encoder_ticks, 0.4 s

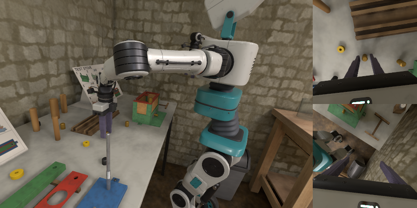R joints 130 66 -106 129 -65 96 19, 320 -265 271, 0 0 -100, 68 -73 0, 122. L joints 90 68 -112 98 -93 69 49, 432 401 25, -1 0 -100, 34 -94 0, 39. Torso joints 376. Base. Camera -89 823 430, 49 -80 -34, -83 -55 10
3529,2804,838,3513,1308,3145,2260,122,3077,2825,772,3158,994,2831,2611,39,376,0,0,2048

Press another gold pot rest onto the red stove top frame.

3529,2804,838,3513,1308,3145,2260,122,3064,2824,771,3153,992,2813,2606,0,376,0,0,2048
